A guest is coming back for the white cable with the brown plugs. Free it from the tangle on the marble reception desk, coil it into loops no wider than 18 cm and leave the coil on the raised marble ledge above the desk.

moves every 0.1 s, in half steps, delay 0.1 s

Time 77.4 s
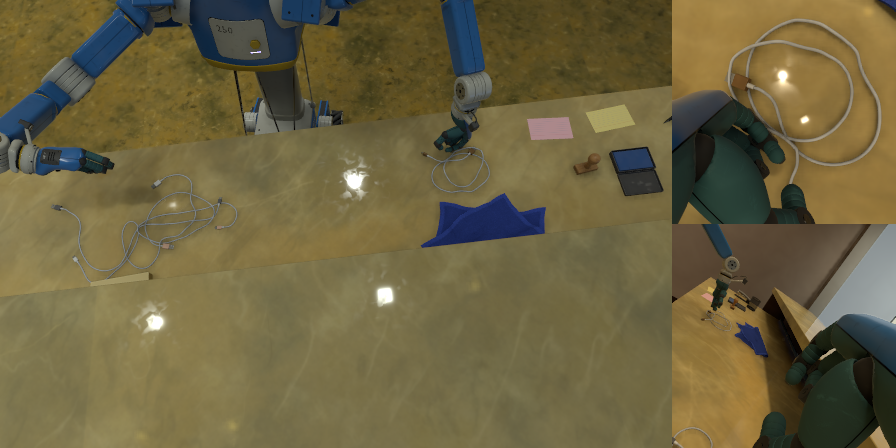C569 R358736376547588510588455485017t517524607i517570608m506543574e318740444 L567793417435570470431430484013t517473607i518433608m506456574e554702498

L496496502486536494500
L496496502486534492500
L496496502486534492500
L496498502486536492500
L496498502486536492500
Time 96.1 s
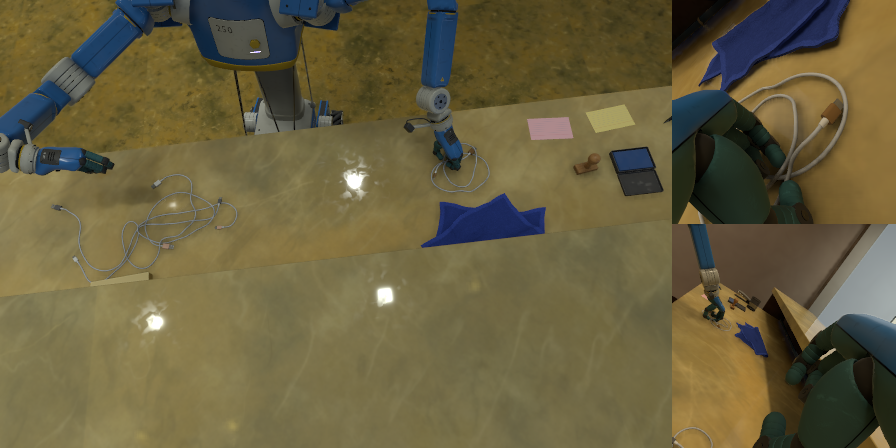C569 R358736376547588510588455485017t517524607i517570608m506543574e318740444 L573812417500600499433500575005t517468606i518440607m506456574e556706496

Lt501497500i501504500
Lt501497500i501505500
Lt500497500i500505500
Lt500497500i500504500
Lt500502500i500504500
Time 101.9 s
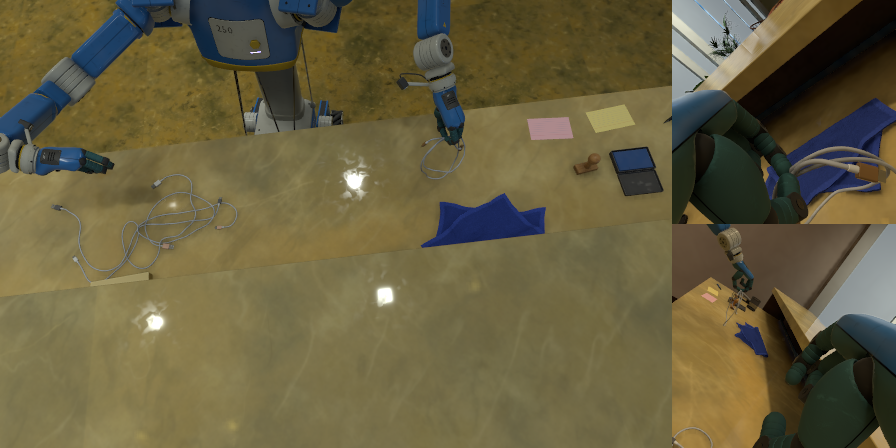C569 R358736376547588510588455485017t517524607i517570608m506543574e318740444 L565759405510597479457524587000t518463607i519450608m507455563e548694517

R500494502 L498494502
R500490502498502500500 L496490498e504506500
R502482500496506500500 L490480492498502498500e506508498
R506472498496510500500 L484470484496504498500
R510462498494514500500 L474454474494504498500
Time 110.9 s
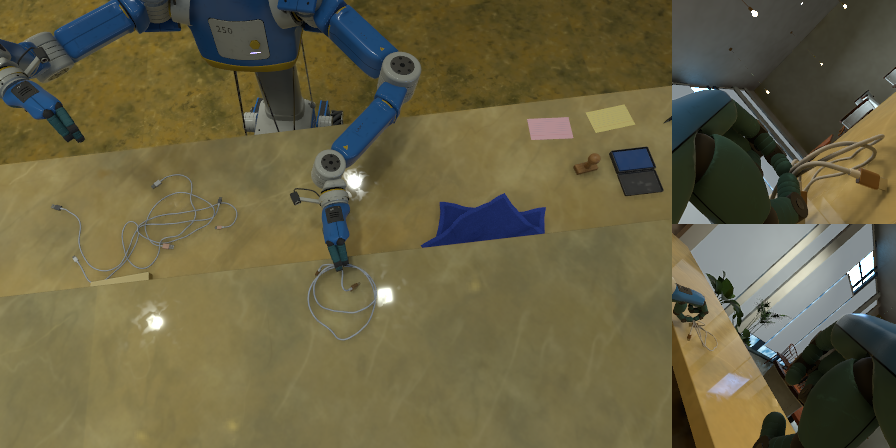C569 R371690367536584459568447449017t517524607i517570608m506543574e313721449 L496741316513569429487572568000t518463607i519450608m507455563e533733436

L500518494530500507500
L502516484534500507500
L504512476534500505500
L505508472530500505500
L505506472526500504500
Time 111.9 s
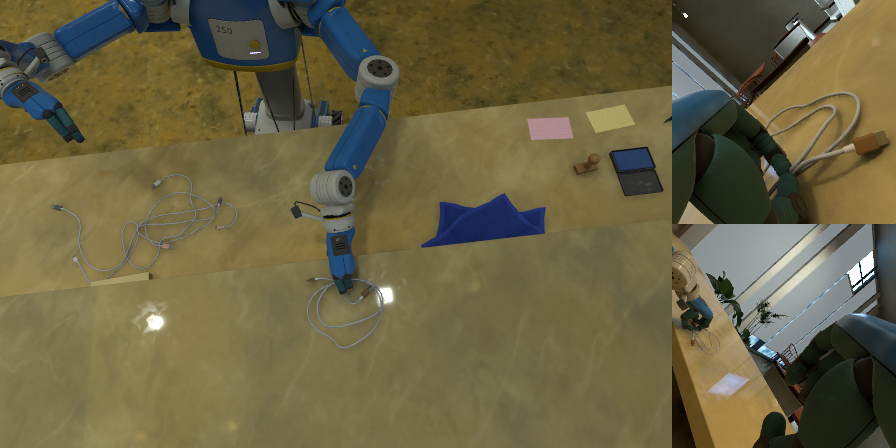C569 R371690367536584459568447449017t517524607i517570608m506543574e313721449 L497749308506594465483535592000t518463607i519450608m507455563e518726426

hold
hold
L500496502t502481488
Lt502482488i504516487
L500498502t501488492i502509491m500500502
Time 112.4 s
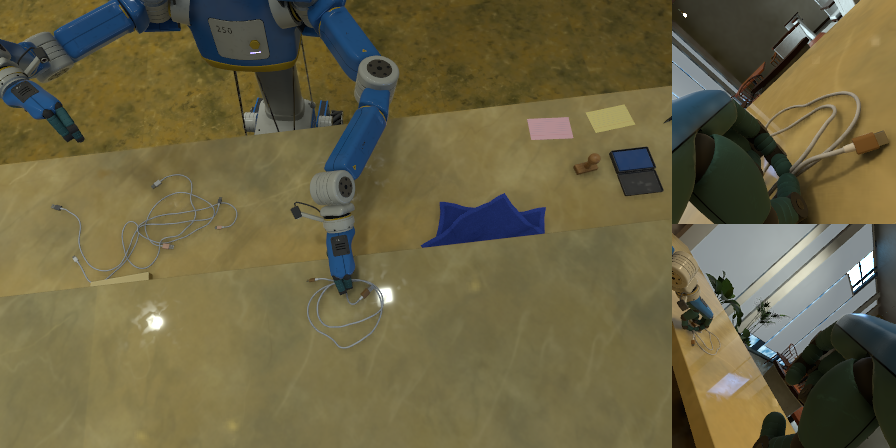C569 R371690367536584459568447449017t517524607i517570608m506543574e313721449 L497749308506593465483536592000t518463607i519451608m507455563e518726426

L500500504t500500498i499494498m500501504
L500502504t500509500i498483500m500501510
Lt499512502i497482501m500500506
Lt500512502i498485501m500500503
Li499495500m500500504
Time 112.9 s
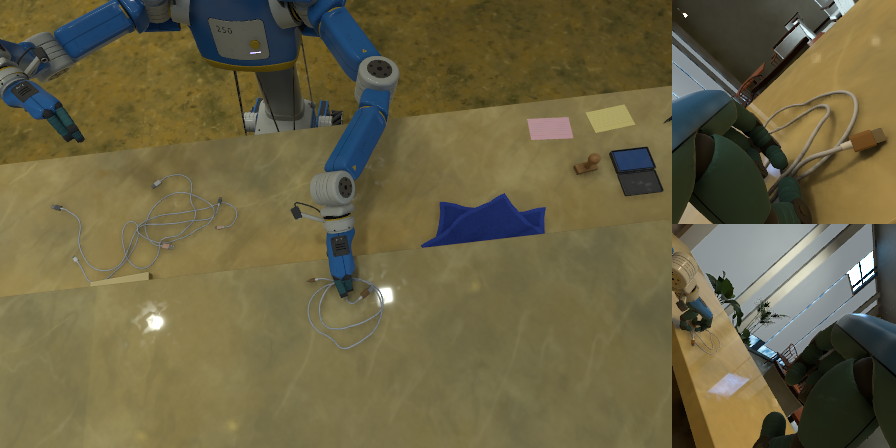C569 R371690367536584459568447449017t517524607i517570608m506543574e313721449 L497749308506593465483536592010t517470607i517434608m507456571e518726426

Lt500505500
Li500502500
L500498502
L500492502
L500480502t500502500
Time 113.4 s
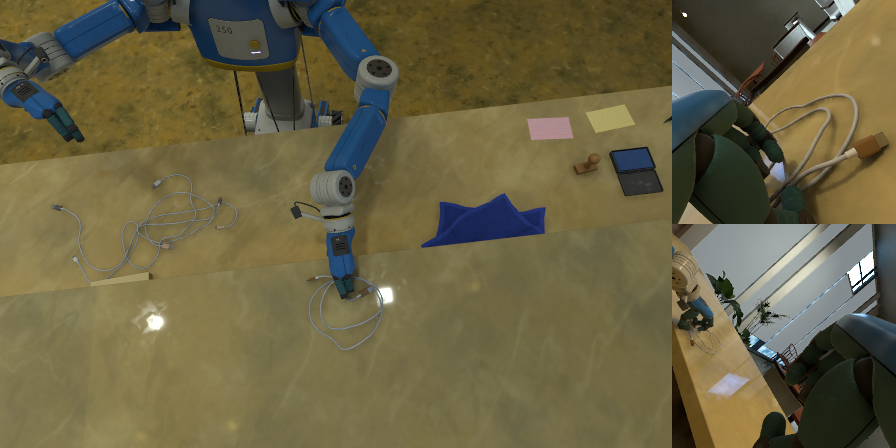C569 R371690367536584459568447449017t517524607i517570608m506543574e313721449 L497748308506594465483535592016t517475606i517432608m507456574e518726426

L500468502t500500499
L500460504500500500500t500498500
L502458504
L504454506502500500500
L508452512t500499500
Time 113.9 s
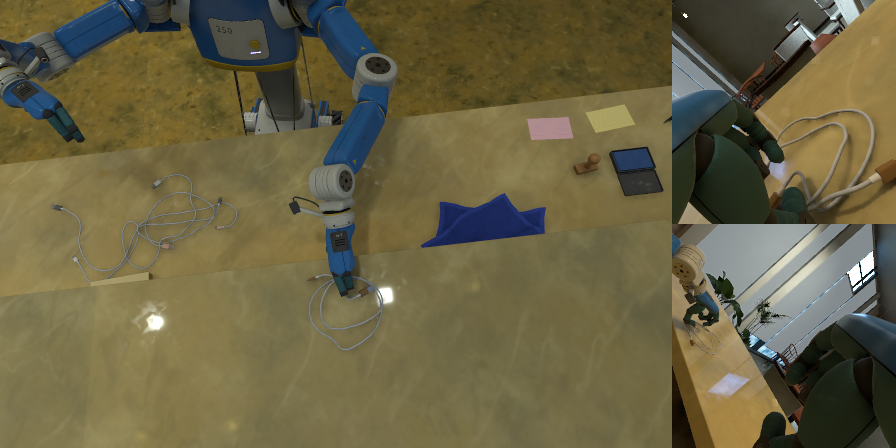C569 R371690367536584459568447449017t517524607i517570608m506543574e313721449 L497740308506594465483535592015t517475607i517432608m507456574e516721425

L516444520506500502500
L525438528508500502500
L531434537512498502500e504458512
L535432543514498502500
L539430545514500502500
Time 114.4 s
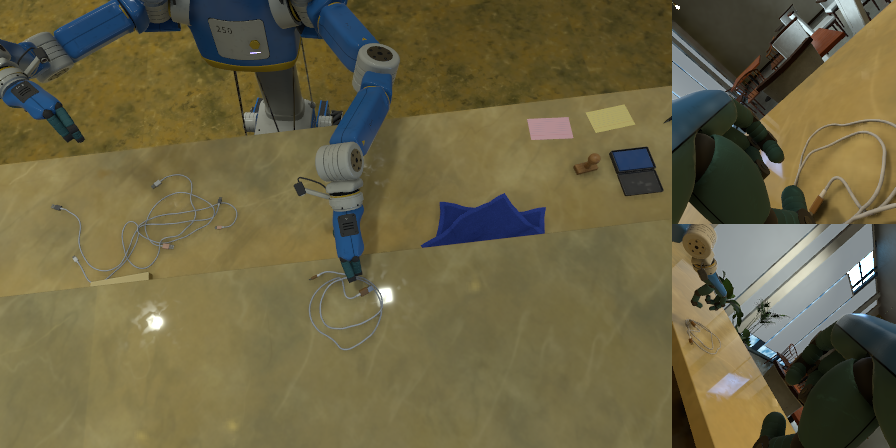C569 R371690367536584459568447449017t517524607i517570608m506543574e313721449 L503725315505596473482528594014t517474606i517433608m507456574e518712428

L539432545516500502500
L537438543514500502500
L531446537512500502500
L523460528510500500500
L514472518506500500500
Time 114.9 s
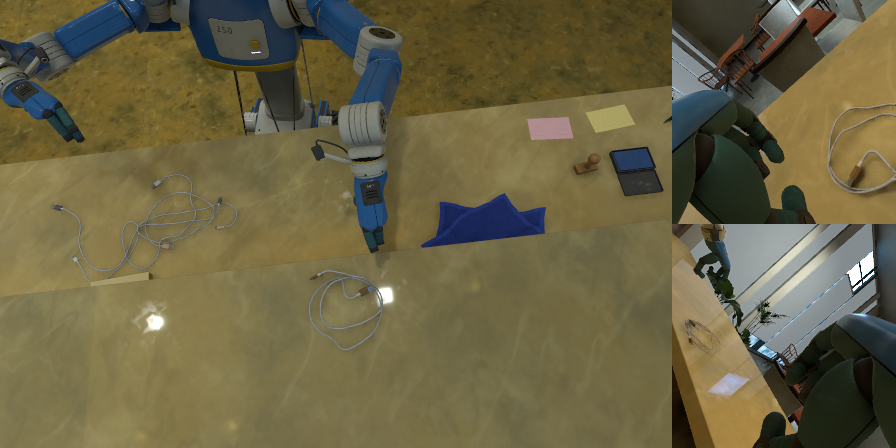C569 R371690367536584459568447449017t517524607i517570608m506543574e313721449 L513710325503599485481516597014t517474606i517433608m507456574e517703430

R500498502 L506486510
hold
L500498504
hold
L498498502t500498500i500501500
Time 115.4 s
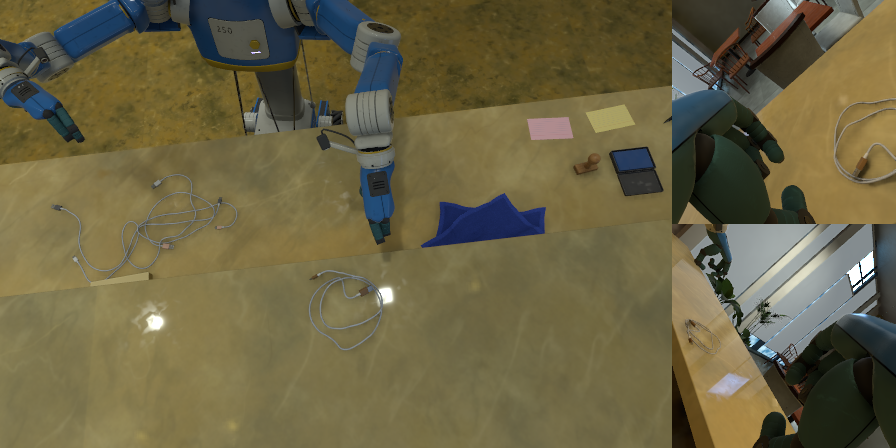C569 R371690367536584459568447449017t517524607i517570608m506543574e313721449 L514707327503599486481514597014t517474606i517433608m507456574e517702430

L490506498500498500500t500496499i501504499m500500499
L478518494500496500500t500497500i500503500m499500500
L464532487500494500500t501494498i501506498m500500498
L456542481500492500500t500500501i500500501m500500501
L446552477500492500500t501496498i501505498m500500499
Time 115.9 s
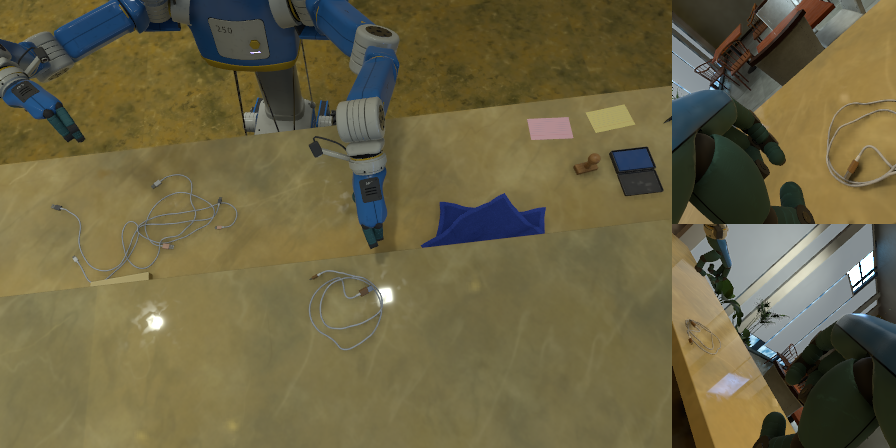C569 R371690367536584459568447449017t517524607i517570608m506543574e313721449 L508713324503599487478514597007t518469606i518437607m506457573e515705428

L440558475500490500500t500502501i500498501m500500501
L440560475500490500500
L440558475500490500500
L442556475500490500500
L448556477498490500500
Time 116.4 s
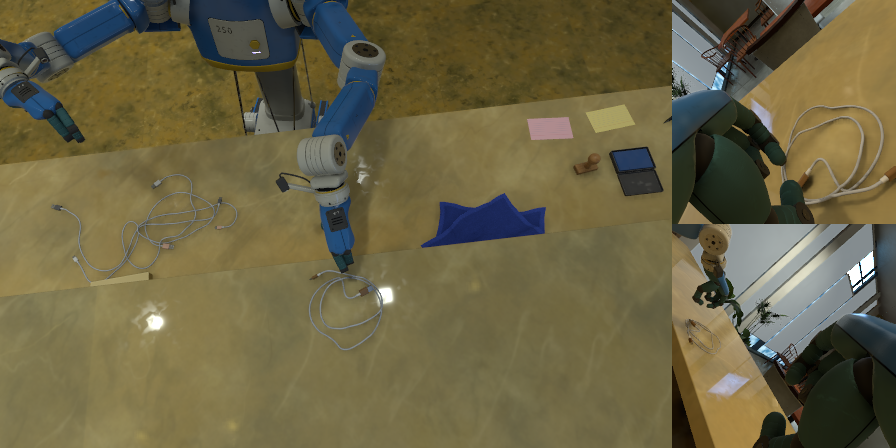C569 R371690367536584459568447449017t517524607i517570608m506543574e313721449 L493729317504599487469513594009t518470606i518436607m506457574e505712422

L458550481498492500500
L468542485500494500500
L480530492500496500500
L490520496500496500500
L496508500
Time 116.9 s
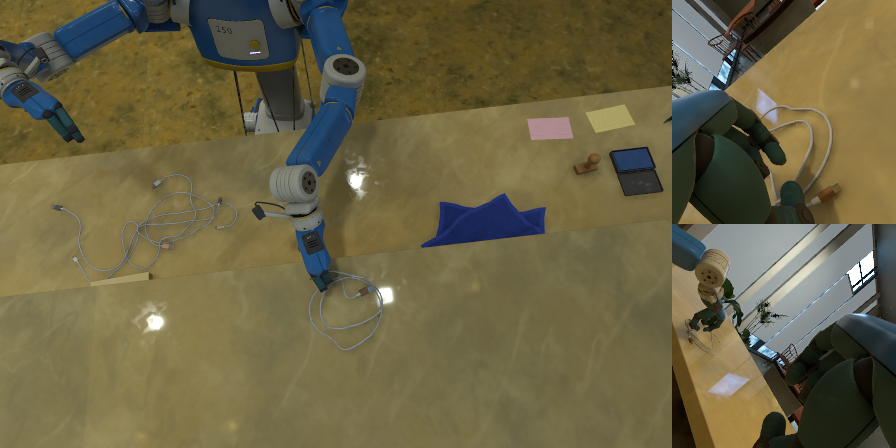C569 R371690366536584459568447449017t517524607i517570608m506543574e313721449 L484741312505599488464513592009t518470606i518436607m506457574e498716419

hold
hold
L500504504
L500514504498502500500e510504504
L500524506
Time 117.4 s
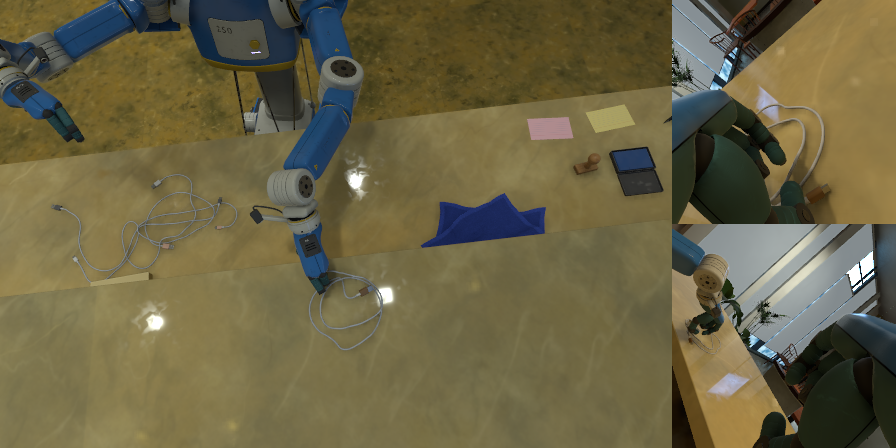C569 R371690367536584459568447449017t517524607i517570608m506543574e313721449 L483743312505599487463514592009t518470606i518436607m506457574e498717419

L502528506498502500500
L500528504
L502524504500502500500
L502516504
L502508504
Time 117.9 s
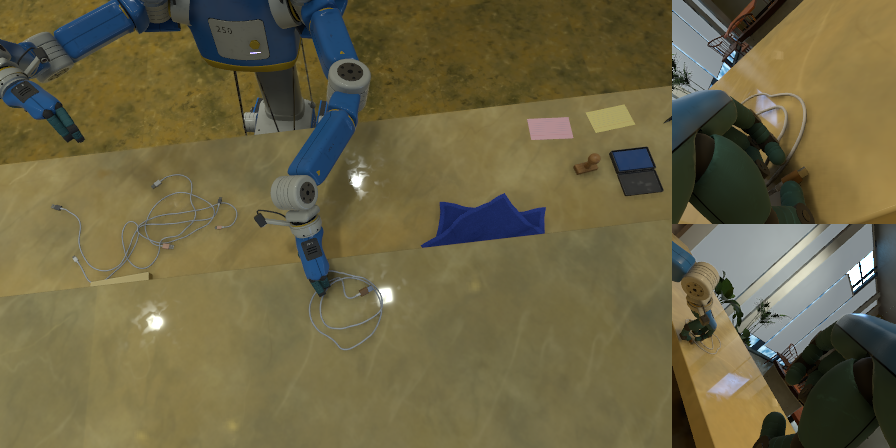C569 R371690367536584459568447449017t517524607i517570608m506543574e313721449 L483751312505599487465514593009t518470606i518436607m506457574e502721419

L500502504
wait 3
Lt500501500
L502500502
hold
hold
Lt500496501i500505501
Li500505500
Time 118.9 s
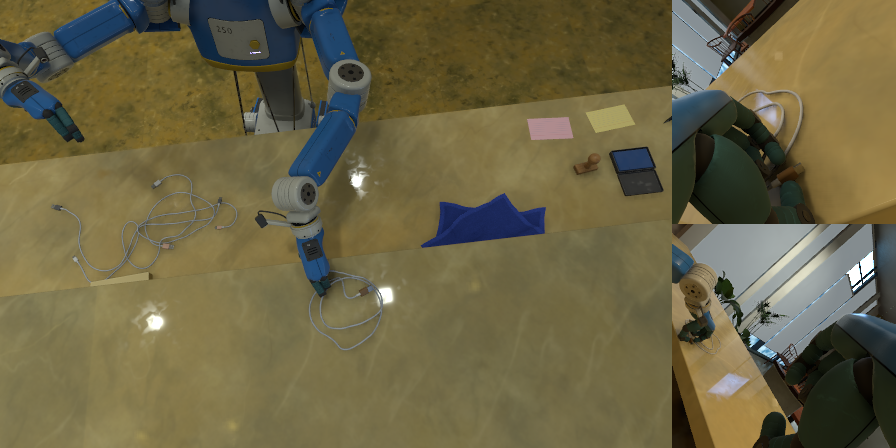C569 R371690367536584459568447449017t517524607i517570608m506543574e313721449 L483751312505599487465514593009t518470606i518436608m506457574e502721419

Li500505500
Lt500497500i501506500
hold
Lt500498500i501505500
Lt500498500i501505499
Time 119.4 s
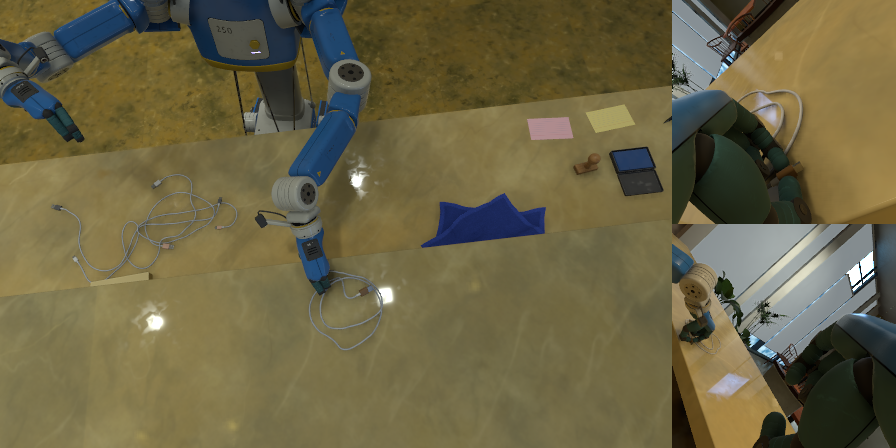C569 R371690367536584459568447449017t517524607i517570608m506543574e313721449 L483751312505599487465514593000t518465606i519444608m506457574e502721419

Lt500498500i500505499
Lt500501499i500501499
Lt500499498i500502498m500500499
Lt501497498i501504497m500500497
Lt501495498
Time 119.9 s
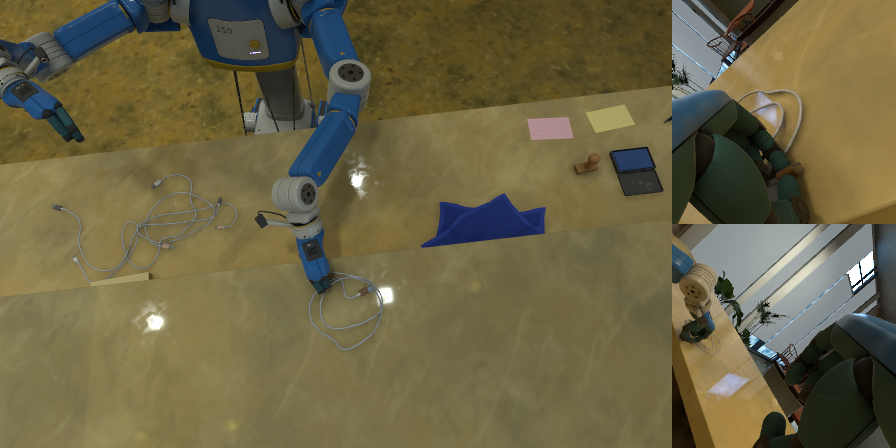C569 R371690367536584459568447449017t517524607i517570608m506543574e313721449 L483752312505599487465514593000t518465605i519447607m506457574e502721419

Lt501495498i501505498m500500497
Lm500500497
Lm500500497
Lt501495498i501505498m500500497
Lm500500497
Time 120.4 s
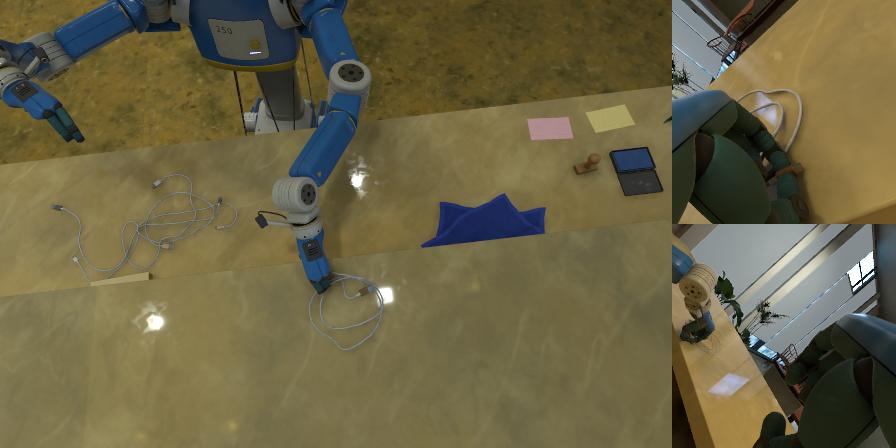C569 R371690367536584459568447449017t517524607i517570608m506543574e313721449 L483752312505599487465514593000t518464605i519448608m507456568e502721419

hold
Lm500500497
hold
hold
L500496502m500499498
L500492502498500500500
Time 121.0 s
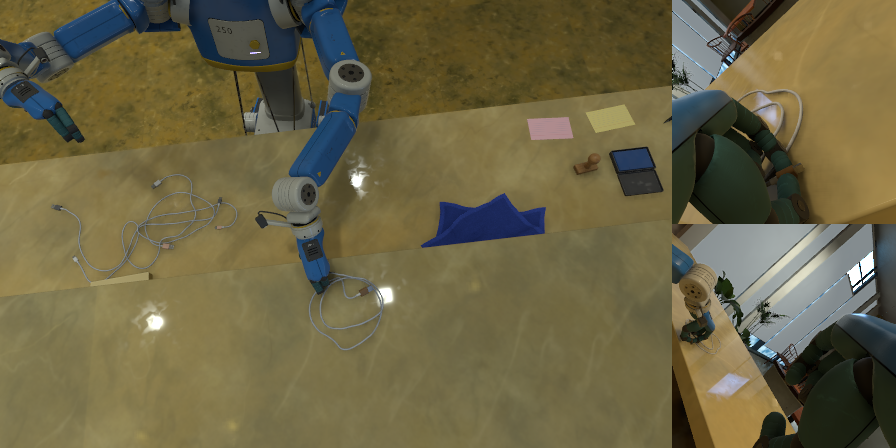C569 R371690367536584459568447449017t517524607i517570608m506543574e313721449 L483751312505599487465514593000t518464606i520448608m507456564e502721419

L500484498494498500500
L500478492492496498500
L500480484486494494500
L500484474480492492500
L501490466476490492500
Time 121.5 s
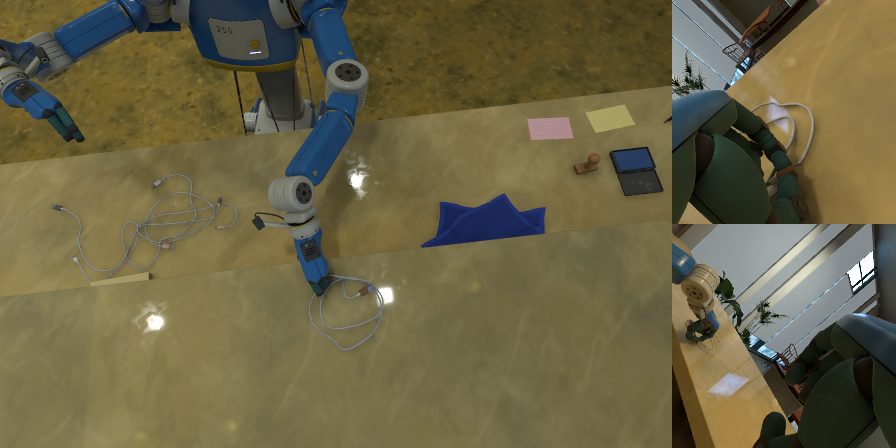C569 R371690367536584459568447449017t517524607i517570608m506543574e313721449 L484748307510597477462525589000t518464606i520448608m507455563e500720419

L503494464476492490500
L505498464476494490500
L507500466478496490500
L509502470480498490500
L508500474482498492500
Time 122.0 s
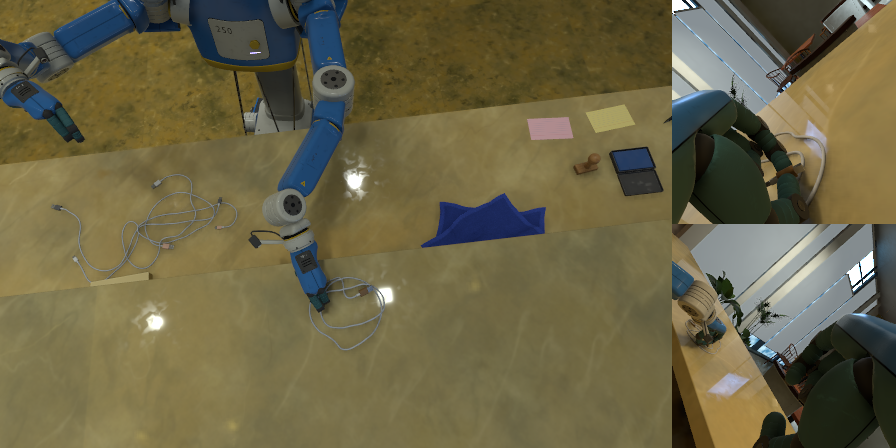C569 R371690367536584459568447449017t517524607i517570608m506543574e313721449 L485747297520589459461546580000t518464606i520448608m507455563e492723417

L506500484488498496500
L504498492492498498500
L504498498496500498500
hold
hold
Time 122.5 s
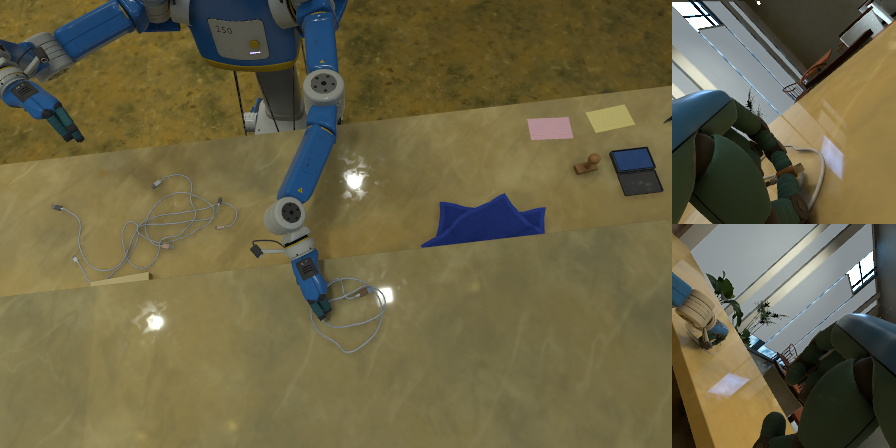C569 R371690367536584459568447449017t517524607i517570608m506543574e313721449 L486748293523586454462552577000t518464606i520448608m507455563e488724416

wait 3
L502500506
hold
hold
L502498504t500494498i500506497
hold
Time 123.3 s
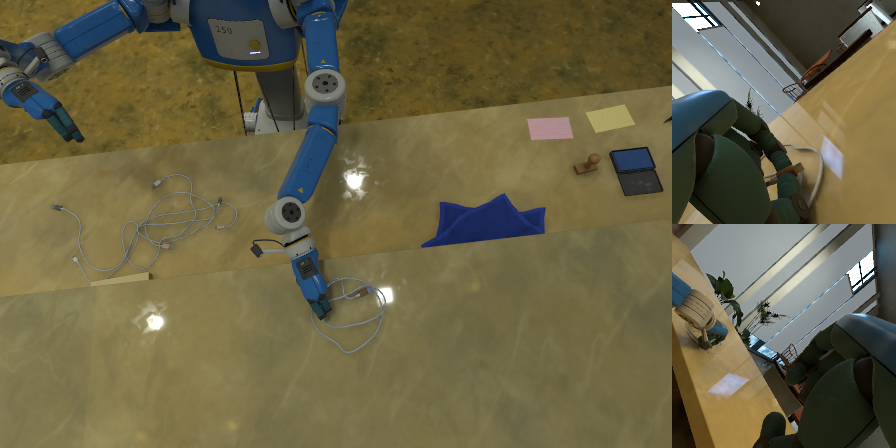C569 R371690367536584459568447449017t517524607i517570608m506543574e313721449 L486748293523586454461552577000t518464606i520448608m507455563e488725416

L502498504498498502500
L504498506498496506500
L504498510498494512500
L502496512496490520500
L502494516494486526500
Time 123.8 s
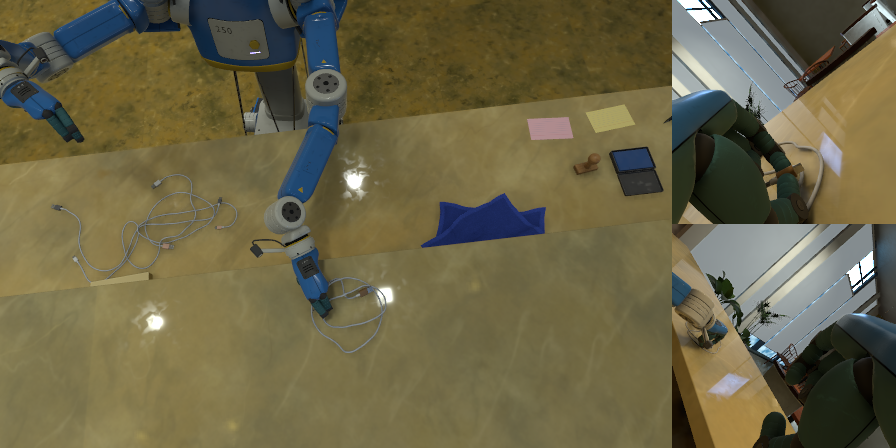C569 R371690367536584459568447449017t517524607i517570608m506543574e313721449 L486748294519586454455550574000t517464606i519448608m507455563e490725416

L502494518493484528500
L500496518493480528500
L500500518496478526500
L498502520498476522500
L500502520500474518500
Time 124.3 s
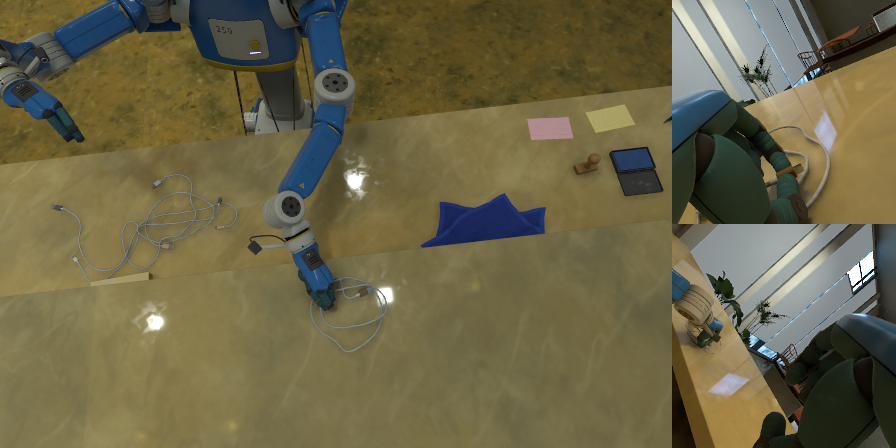C569 R371690367536584459568447449017t517524607i517570608m506543574e313721449 L485748298506587451432540562000t517464606i519448608m507455563e493725417

L500502516500478514500
L500500512500484510500
hold
hold
L502498504500498500500
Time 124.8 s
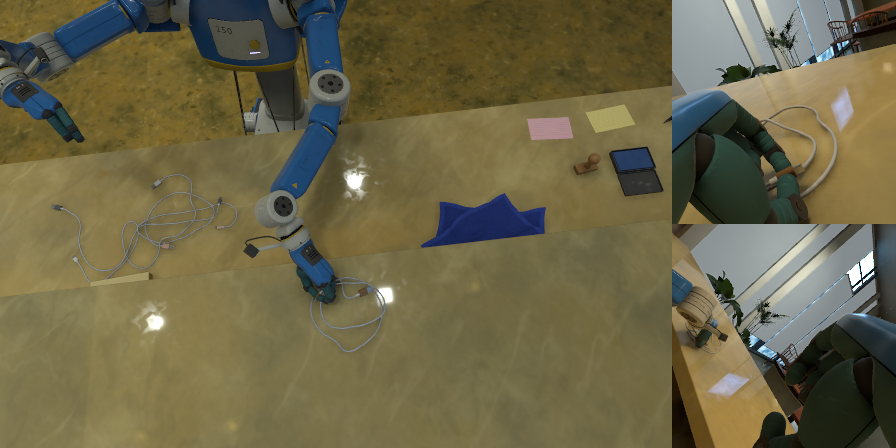C569 R371690367536584459568447449017t517524607i517570608m506543574e313721449 L485749300505587452420533551000t517464606i519448608m507455563e490725416

hold
hold
L502498504t501497499i501503498
L502500504t500499500i500501500
L502502504t500502500i500498500
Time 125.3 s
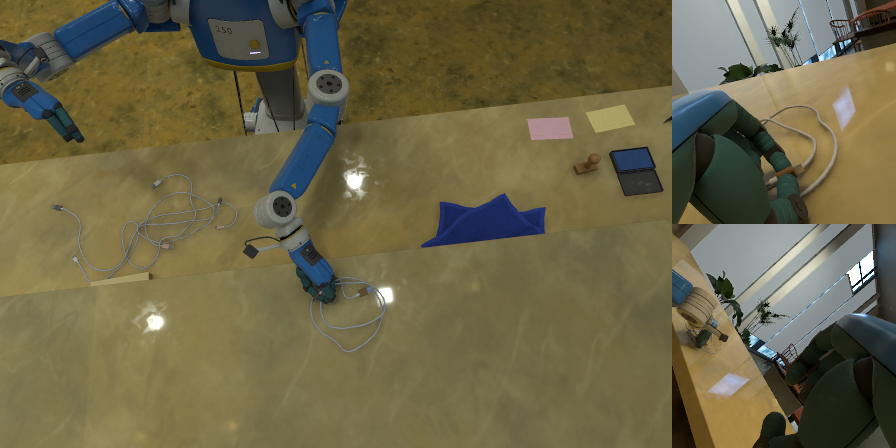C569 R371690367536584459568447449017t517524607i517570608m506543574e313721449 L485749300505587452420533550000t517464606i519448608m507455563e490725416

Lt500505501i499496500
L502498504t500509501i499488499m500500502
Lt500510501m500500506
L502494504t500509501i499493500
L500490502t500506500i500499500m500500506
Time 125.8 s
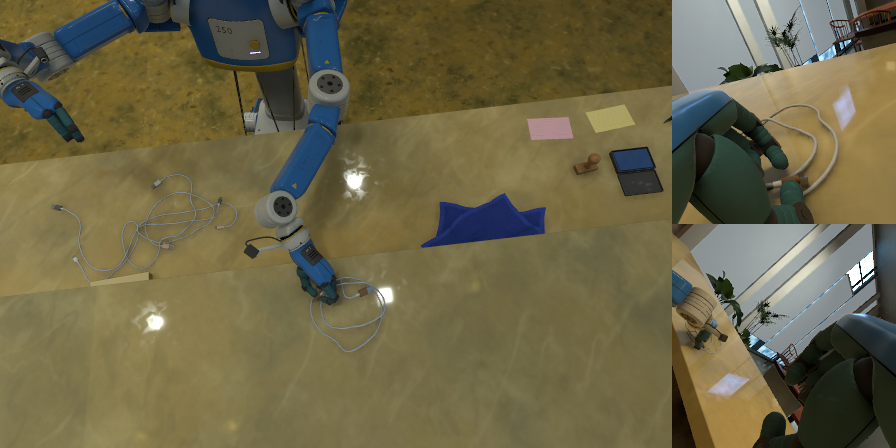C569 R371690367536584459568447449017t517524607i517570608m506543574e313721449 L485749300505587452420532550011t518472607i518436608m507456567e490725416

L500480502m500501505
L502468504t500499499m500501505
L504458506500502500500t500494499e494474502
L504452508500504500500t500494499
L512450512502506498500t500495499
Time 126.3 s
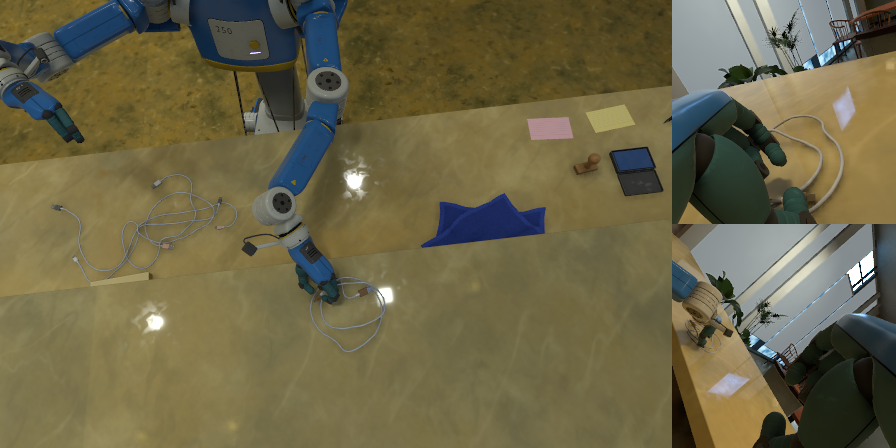C569 R371690367536584460568447449017t517524607i517570608m506543574e313721449 L485742300505587452420532551012t518473606i518436608m507457574e490720417

L518452518506510496500t500498500
L528452525510518494500
L535452533512524494500
L543452539514528494500
L545454539516530492500
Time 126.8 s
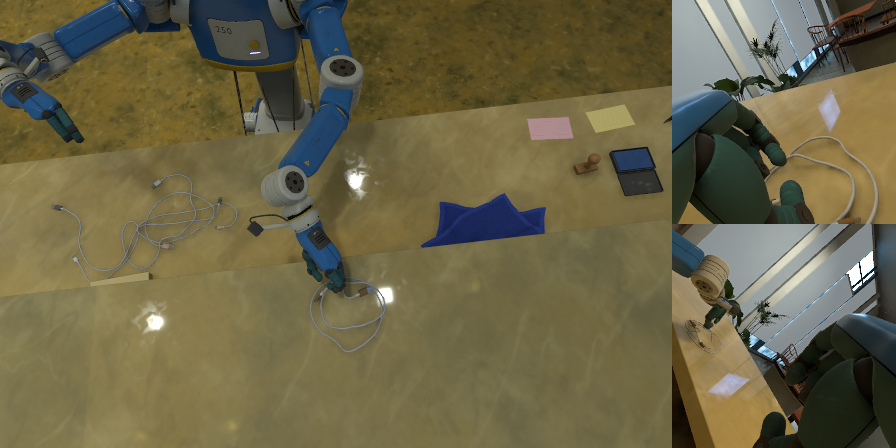C569 R371690366536584460568447449017t517524607i517570608m506543574e313721449 L491730306502591458431531565008t518470606i518436608m507457574e504715421

L545454539516530490500
L543454539516530490500
L543454541516532490500
L541454541516530492500
L543452541516530492500
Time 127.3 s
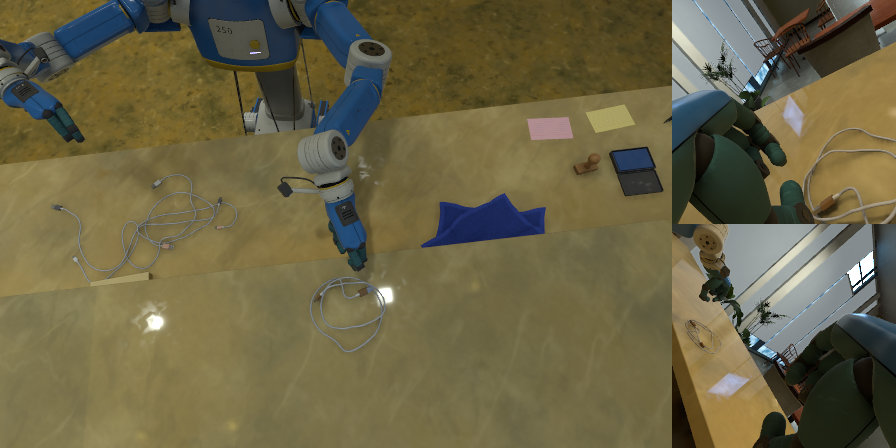C569 R371690367536584459568447449017t517524607i517570608m506543574e313721449 L503719317500596472455525586008t518470606i518436608m507457574e516709427

L541456539516530492500
L537462535514526492500
L531466529512522492500
L522474522508516494500
L514482516506512496500
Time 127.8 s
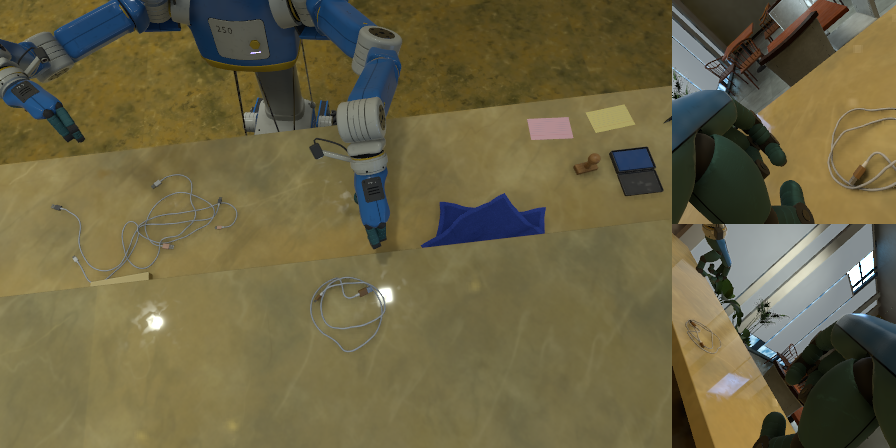C569 R371690367536584459568447449017t517524607i517570608m506543574e313721449 L513709326502599484478516596008t518470606i518436608m507457574e517704430

hold
L500496504
hold
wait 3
L498496504
L498496502
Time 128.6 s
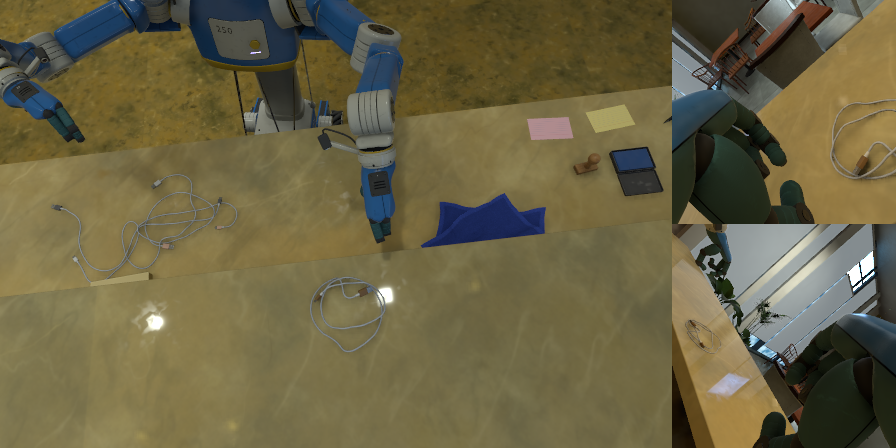C569 R371690367536584459568447449017t517524607i517570608m506543574e313721449 L514707327502599486482514597008t518470606i518436608m507457574e517703430

hold
hold
L500496504
L500496506t499506500i499494499
L500496512t498515504i497482504
L500496520t497516508i498483507
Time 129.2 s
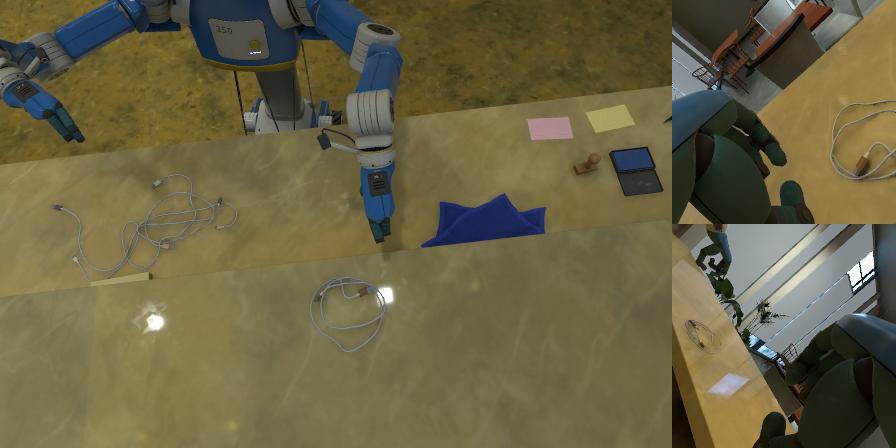C569 R371690367536584459568447449017t517524607i517570608m506543574e313721449 L514707327502599486482514597013t517473606i517433608m507457574e518703430

L499494536t497514507i498487507e536502521
L499490550498500500500t499508504i500494504
L499490566t499505502i500497502
L499490576498500500500
L499488578498500500500t501501501
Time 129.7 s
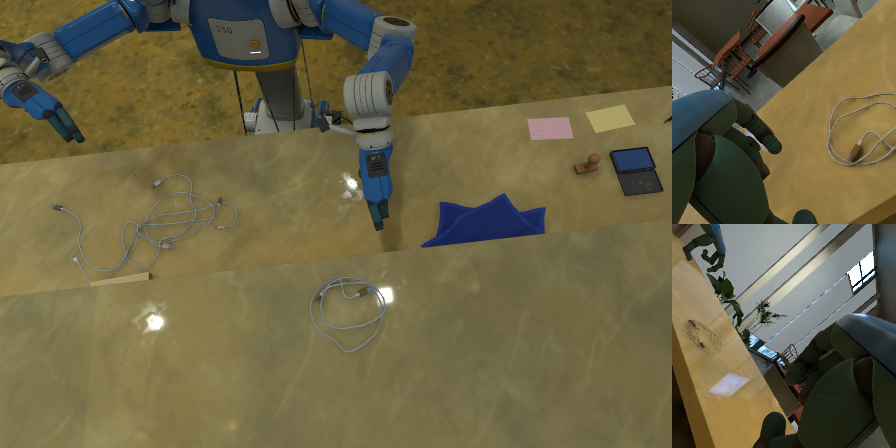C569 R371690367536584459568447449017t517524607i517570608m506543574e313721449 L513706339503599485482515597039t514490615i515416616m507457574e531705440

L497488576498500500500
L497490568
L497490558500500500500
L497494540
L498494524500500500500
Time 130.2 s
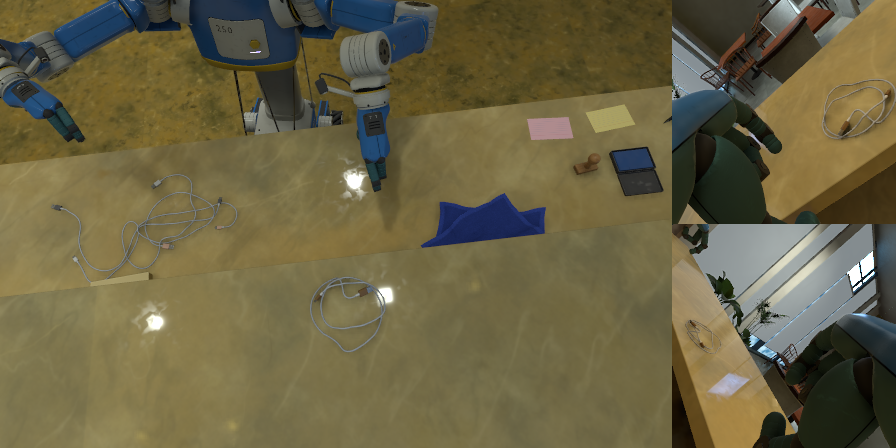C569 R371690367536584459568447449017t517524607i517570608m506543574e313721449 L513704356504598483482518597039t516491615i515416616m507457574e541705451

L498496512
hold
hold
hold
hold
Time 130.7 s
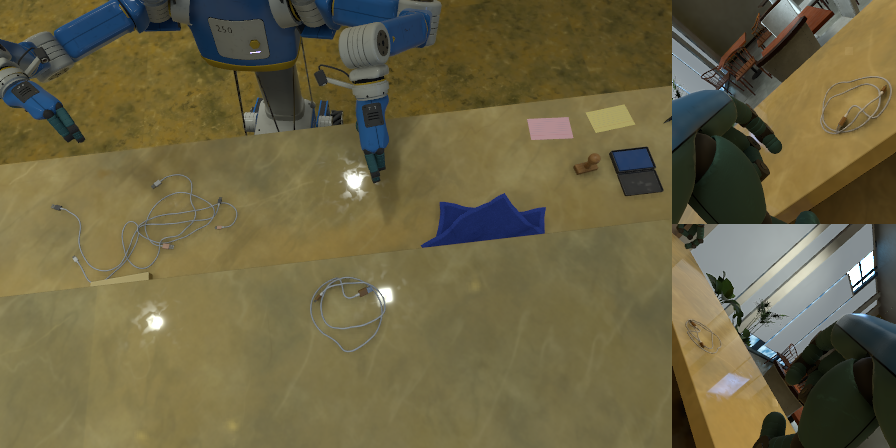C569 R371690367536584459568447449017t517524607i517570608m506543574e313721449 L513704358503598483482517597039t516491615i515416616m507457574e542705451

hold
hold
hold
hold
hold
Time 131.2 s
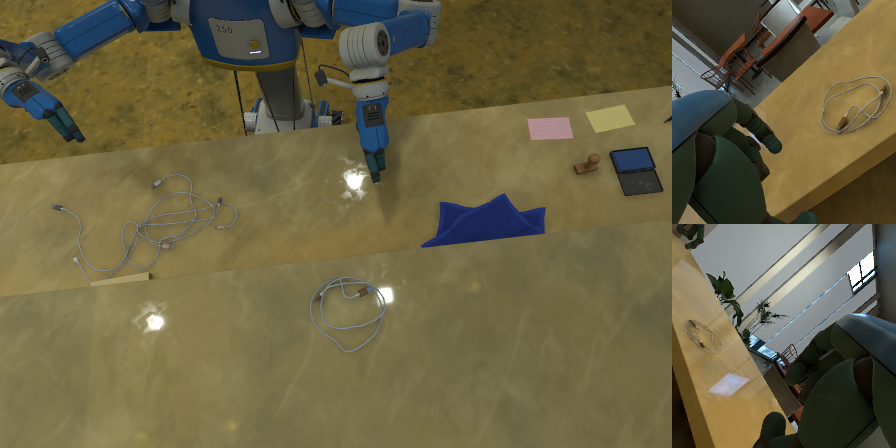C569 R371690367536584459568447449017t517524607i517570608m506543574e313721449 L513704358503599483482517597039t516491615i515416616m507457574e542705451

done
